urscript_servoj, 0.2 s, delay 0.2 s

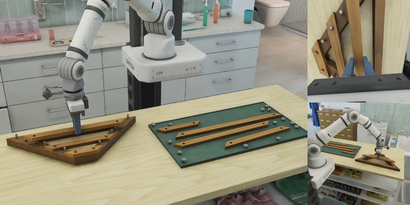R joints 50 51 86 0 43 40, 457 -470 66, 0 0 -100, -100 1 0, 23. Torso joints 590. Base. Camera 1626 -635 746, -83 32 -45, 36 93 1
servoj([0.8696, 0.8888, 1.4975, 0.0010, 0.7547, 0.7056])
rq_move(201)
set_torso([0.590])
set_base([0.000, 0.000, 0.0000])

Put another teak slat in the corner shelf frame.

servoj([0.8689, 0.8880, 1.5071, 0.0009, 0.7449, 0.7066])
rq_move(255)
